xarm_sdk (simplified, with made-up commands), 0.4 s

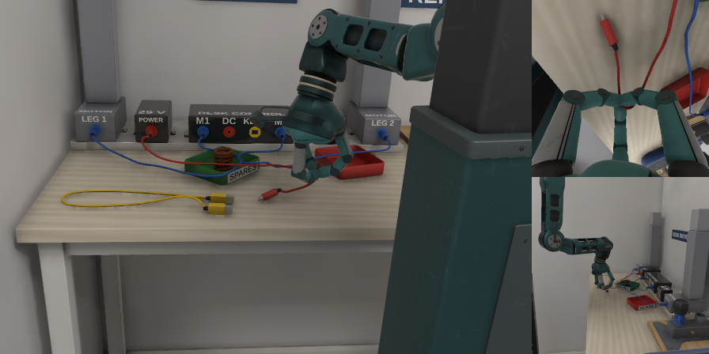R 293 81 831, 21 -20 -96, 61 -74 29, 0, tips 0 -6 138, 6 4 138, -8 4 137. Base. Camera -548 377 1189, 90 -22 -38, -22 -97 4
arm.set_servo_cartesian([293.0, 80.9, 831.0, 163.2, -2.1, 40.3])
arm.set_gripper_position(0)
arm.move_thumb(0.0, -6.3, 137.6)
arm.move_index(6.1, 3.5, 137.6)
arm.move_middle(-7.5, 4.3, 136.8)
base.move(0.0, 0.0, 0.0)

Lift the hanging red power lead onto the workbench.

arm.set_servo_cartesian([284.5, 52.3, 810.0, 164.4, -0.1, 42.2])
arm.move_thumb(0.0, 1.9, 131.0)
arm.move_index(-5.5, -2.7, 128.2)
arm.move_middle(3.0, -1.8, 129.2)
